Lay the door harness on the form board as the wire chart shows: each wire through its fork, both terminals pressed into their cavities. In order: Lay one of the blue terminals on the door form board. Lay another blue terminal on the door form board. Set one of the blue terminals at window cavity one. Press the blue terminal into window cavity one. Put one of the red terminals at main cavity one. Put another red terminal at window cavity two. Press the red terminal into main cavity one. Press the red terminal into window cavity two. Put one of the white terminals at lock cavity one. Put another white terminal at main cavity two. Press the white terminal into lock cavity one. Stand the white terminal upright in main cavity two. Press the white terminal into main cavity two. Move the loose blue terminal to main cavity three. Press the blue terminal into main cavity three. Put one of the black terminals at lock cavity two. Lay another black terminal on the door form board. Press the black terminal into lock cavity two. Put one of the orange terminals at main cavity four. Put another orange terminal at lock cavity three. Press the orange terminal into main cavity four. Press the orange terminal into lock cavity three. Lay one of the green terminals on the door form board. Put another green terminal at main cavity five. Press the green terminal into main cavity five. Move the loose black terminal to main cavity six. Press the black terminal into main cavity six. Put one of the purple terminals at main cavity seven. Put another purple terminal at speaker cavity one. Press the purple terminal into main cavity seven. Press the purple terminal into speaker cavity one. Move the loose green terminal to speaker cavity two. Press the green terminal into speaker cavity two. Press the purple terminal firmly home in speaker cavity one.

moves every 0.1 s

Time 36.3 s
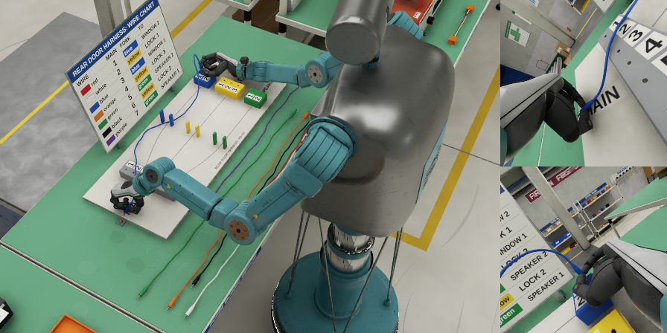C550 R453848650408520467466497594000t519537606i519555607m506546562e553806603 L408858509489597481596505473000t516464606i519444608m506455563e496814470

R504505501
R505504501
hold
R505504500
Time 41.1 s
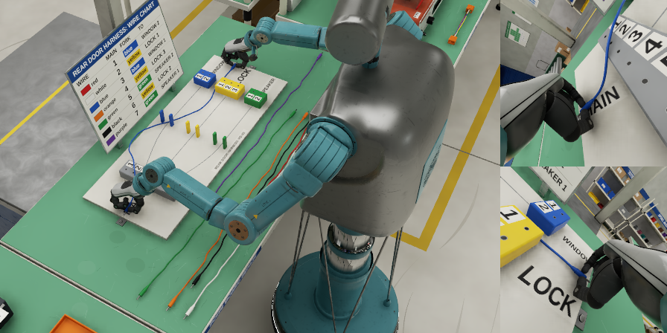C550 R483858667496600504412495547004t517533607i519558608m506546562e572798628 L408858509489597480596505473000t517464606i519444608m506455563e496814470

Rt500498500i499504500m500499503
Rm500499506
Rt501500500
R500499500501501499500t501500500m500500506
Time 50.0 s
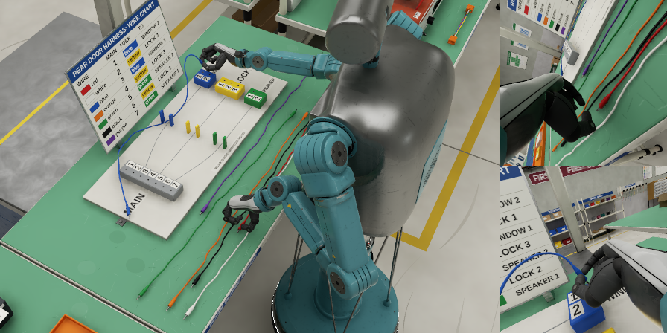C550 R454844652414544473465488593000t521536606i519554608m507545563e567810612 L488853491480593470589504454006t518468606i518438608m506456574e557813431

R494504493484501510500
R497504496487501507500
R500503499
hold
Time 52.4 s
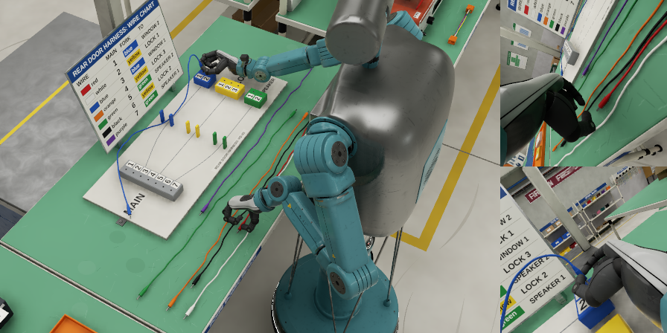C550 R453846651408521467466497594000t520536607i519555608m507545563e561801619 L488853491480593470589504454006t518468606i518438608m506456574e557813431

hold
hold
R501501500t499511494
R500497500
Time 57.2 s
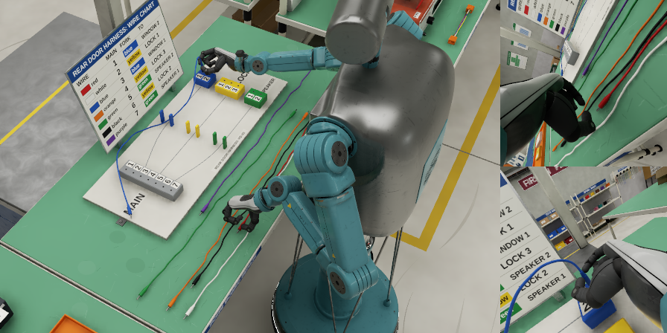C550 R453844650411533468466499594007t518531607i519561608m507544566e566805618 L488852491480593470589504454006t518468606i518438608m506456574e557813431

Rt499501499i499502500m500500506
R501500501m500500506
Rm500499505
Rm500500502
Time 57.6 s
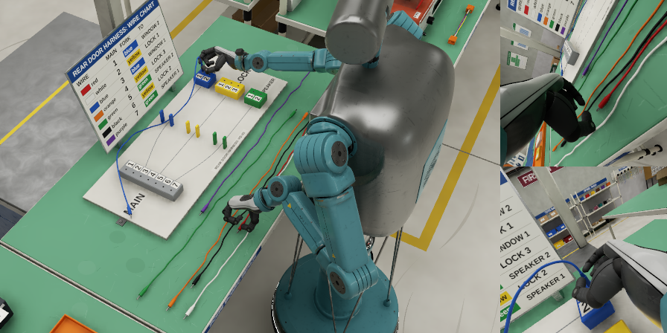C550 R453844650412535468466499594006t517532606i518562608m507544573e567807616 L488852491480593470589504454006t518468606i518438608m506456574e557813431

Rt501504500i501495500m500500502
R501500501
Rt500504500i500495500
Rt500499500i501495500
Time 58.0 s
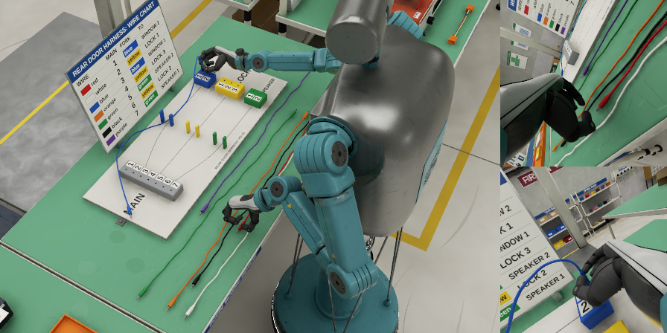C550 R454844650412535468466499594000t518535607i518557608m507544574e567807617 L488852491480593470589504454006t518468606i518438608m506456574e557813431

R500501500t500497500i501495500
R500502499t500500499i500498499
R500504498t501507496i501495496m500500497
R499507497t501510495i501494495
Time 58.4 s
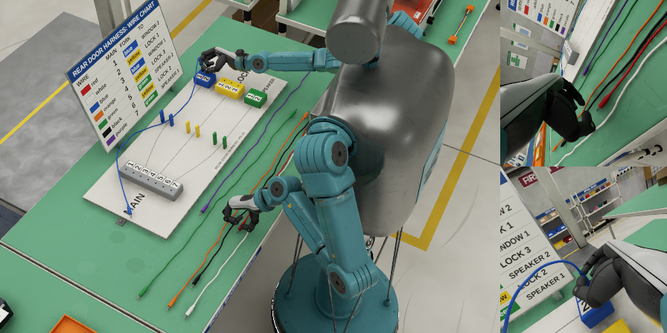C550 R453844650412534468466499594000t518535605i519554607m507544573e567806617 L488852491480593470589504454006t518468606i518438608m506456574e557813431

R500509498t501510495i502492495m500500497
R501511499t501511495i502491494m500500497
R501512499t500512494i501489493m500500497
Rt500514493i501487492m500500497
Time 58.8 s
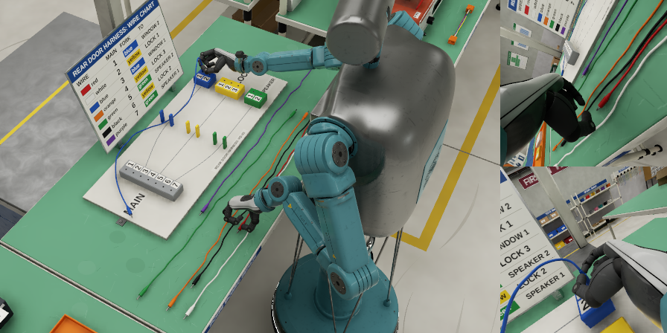C550 R453845650411533468466498594000t520537604i520554606m507544569e565804618 L489852491480593470589504454006t518468606i518438608m506456574e557813431

Rt500515492i502485491m500500497
R502510498t500516492i502485490m500500497
Rm500500497
Ri503485490m500500497
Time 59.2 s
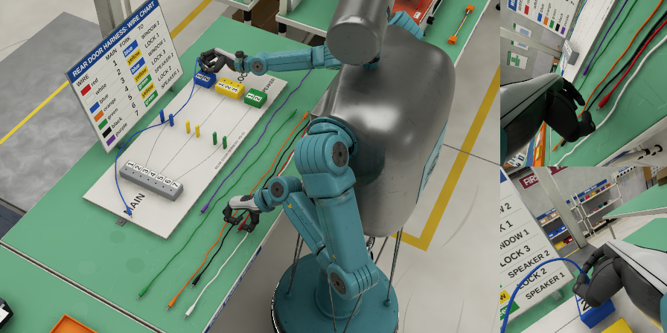C550 R453845650411534468466498594000t520538604i520554607m507544565e565804618 L489853491480593470589504454006t518468606i518438608m506456574e557813431

hold
Rm500501498
R503508497
hold
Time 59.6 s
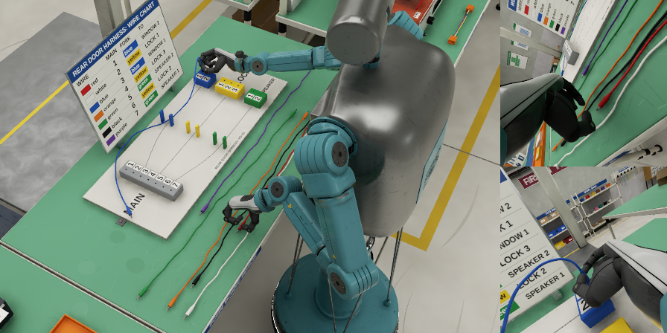C550 R453845650411534468466499594000t520538604i520554607m507545563e566804618 L489853491480593470589504454006t518468606i518438608m506456574e557813431

R503509498
R502510498
R501510499
hold
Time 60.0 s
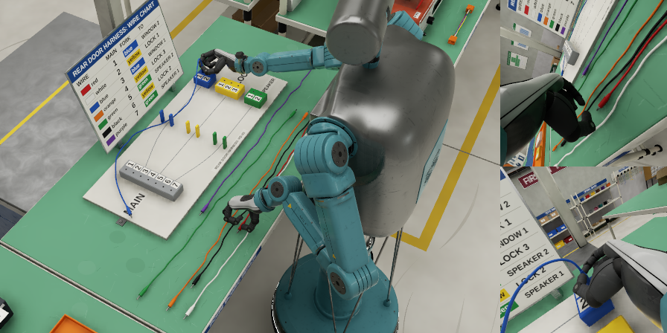C550 R453846650411534468466499594000t519538604i520554607m507545563e565804618 L489852491480593470589504454006t518468606i518438608m506456574e557813431

hold
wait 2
R501505499t500508496i501491494
R501504499t500501500i500499500
R500502499t499499500i498501500
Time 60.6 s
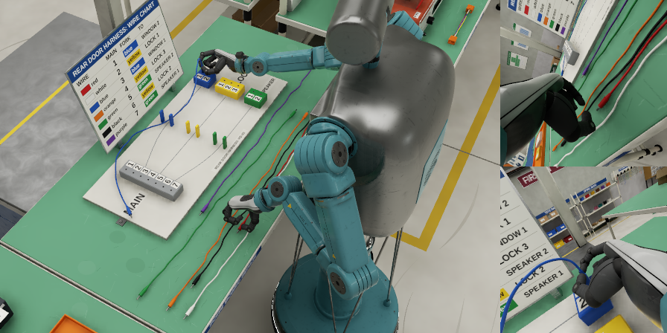C550 R453846650412534468466499594000t520537604i523554607m507545563e566804618 L489852491480593470589504454006t518468606i518438608m506456574e557813431

R499499499t499499500i496502500
R505496500502498497500t500498501i499501499
R514493503505497493500t500497500i500502499
R521491506506496491500t500496501i500503500e522519487
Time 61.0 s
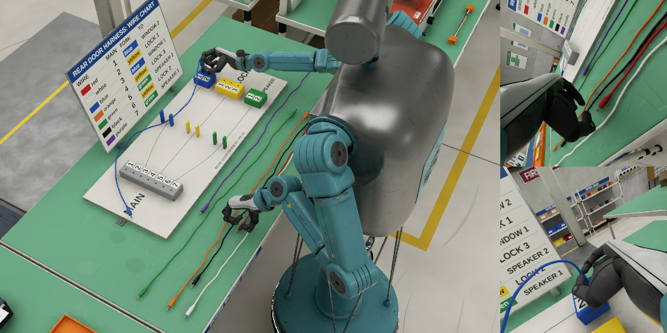C550 R455845650414540467463498593002t520534605i520557607m507545563e569809615 L488853491480593470589504454006t518468606i518438608m506456574e557813431

R532491508506496489500t499499500i499503500m500500501e528513496
R540491509505495487500t499500501i499504501m500499505e536507505
R548493509503495486500t499500501m500500506
R551494507501494486500m500500506
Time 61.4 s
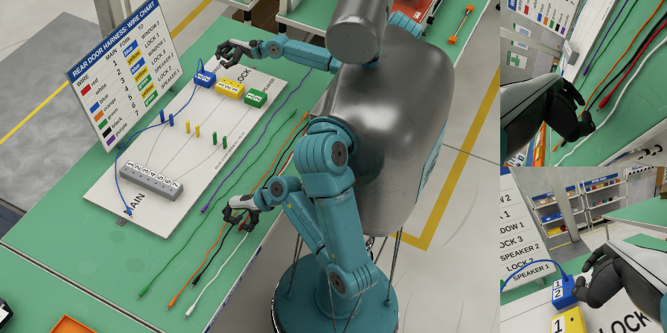C550 R472842654425557466457499590005t519533606i519561607m507544567e583812616 L488853491480593470589504454006t518468606i518438608m506456574e557813431

R552495506500494486500i499501500m499500506
R553495506499494486500t499499500
R554496506498494485500m500499503
R554496507499494485500
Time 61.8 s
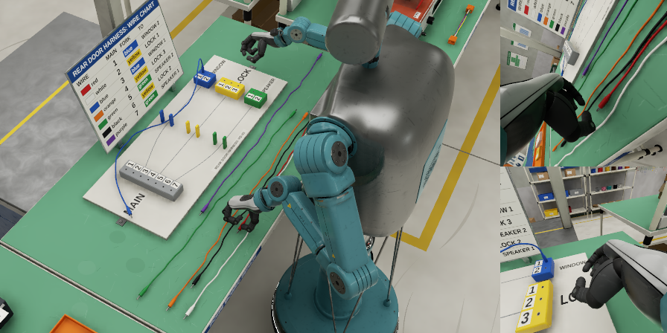C550 R495840657441571461451508587007t518532606i518562608m506544573e602807624 L488852491480593470589504454006t518468606i518438608m506456574e557813431

R554497507499494485500
R554497506499494485500m500500501
R553497506499494486500
R552498506500494486500
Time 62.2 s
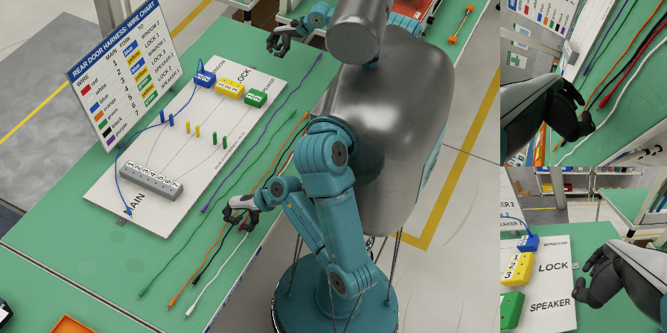C550 R519839660461581457447518583006t518532606i518562608m506543574e617795630 L488853491480593470589504454006t518468606i518438608m506456574e557813431

R549499507502494487500
R545501507505493488500
R541504506508492490500
R538505506511491491500
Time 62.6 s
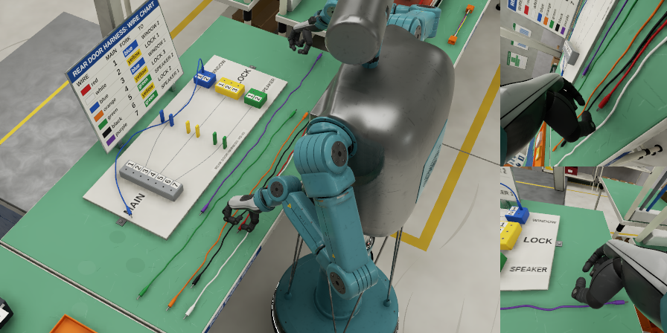C550 R539840663479590461443521579007t518532606i518562608m506543574e629783633 L488853491480593470589504454006t518468606i518438608m506456574e557813431

R535507507513490492500
R533508506514490493500
R532509506515490493500
R533509506515489493500
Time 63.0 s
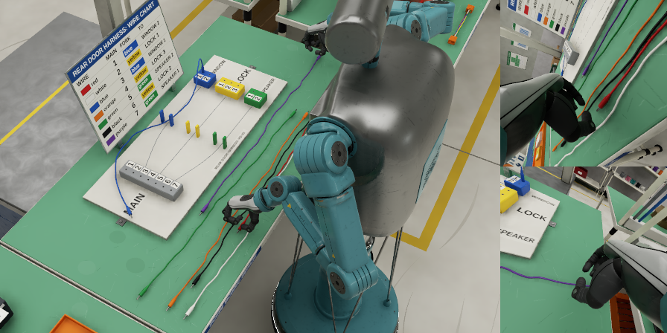C550 R554843666493597478434512574007t518532606i518562608m506543574e638778629 L488853491480593470589504454006t518468606i518438608m506456574e557813431

R532509506516489493500
R533509506516490493500
R532509506515490493500
R532510506515490494500
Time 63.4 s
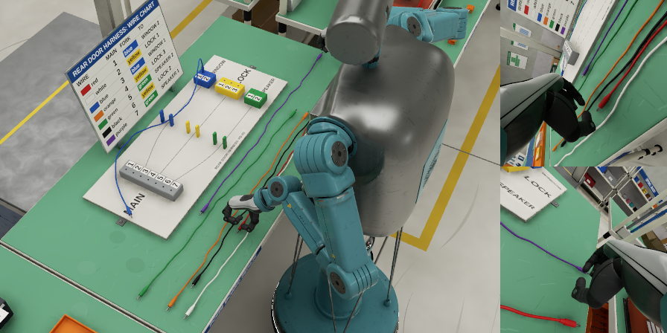C550 R568847670505600501424503564007t518532606i518562608m506543574e646778622 L488853491480593470589504454006t518468606i518438608m506456574e557813431

R533510506515489494500
R533510506516489493500
R533510506516490493500
R532510505515491494500
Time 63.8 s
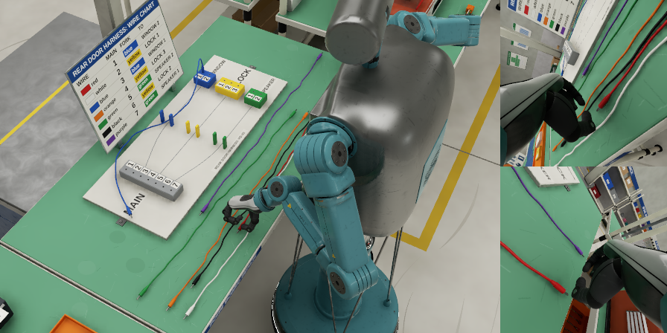C550 R582851674511596525414497552007t518532606i518562608m506543574e653778613 L488853491480593470589504454006t518468606i518438608m506456574e557813431

R521506503510494496500
R508503501
hold
hold
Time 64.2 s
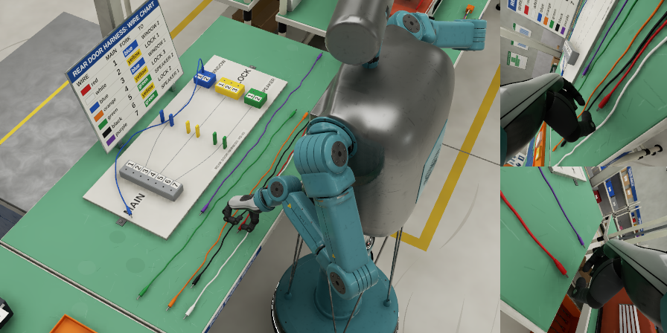C550 R587853675513593534412495546007t518532606i518562608m506543574e655779609 L488853491480593470589504454006t518468606i518438608m506456574e557813431

hold
R497508494 L502508505500501500500
R494516489 L503516510
R493517489 L504518510500501500500
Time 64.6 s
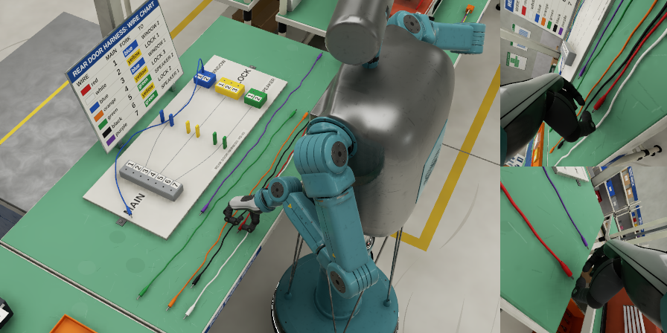C550 R586856673513593534412495547007t518532606i518562608m506543574e655782607 L489856493480593470588504453006t518468606i518438608m506456574e558814433

R495514491 L503515508
R497511494 L502512505
R499509497t500502500i500497500 L501509502t500497500i500503500
R499506499t500505500i501495500 L501505501t500495500i500505500
